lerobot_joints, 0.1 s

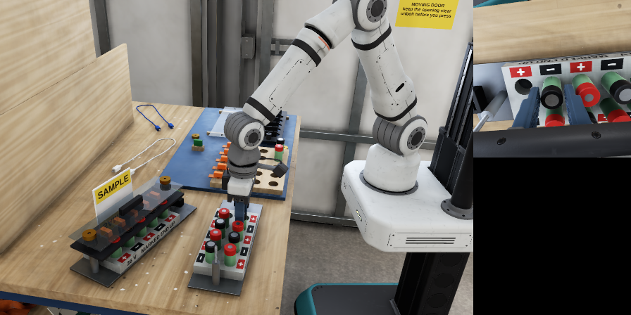R joints -27 27 110 0 43 40, 501 228 64, 0 0 -100, 22 98 0, 31. Torso joints 441. Camera 550 1066 667, -4 -88 -47, -100 3 2
{"j1.pos": -27.4, "j2.pos": 27.0, "j3.pos": 109.6, "j4.pos": -0.3, "j5.pos": 43.5, "j6.pos": 40.4, "grip.pos": 28, "t1.pos": 441.4}

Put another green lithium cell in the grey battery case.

{"j1.pos": -27.3, "j2.pos": 25.1, "j3.pos": 109.3, "j4.pos": -0.3, "j5.pos": 45.7, "j6.pos": 40.3, "grip.pos": 36, "t1.pos": 441.5}
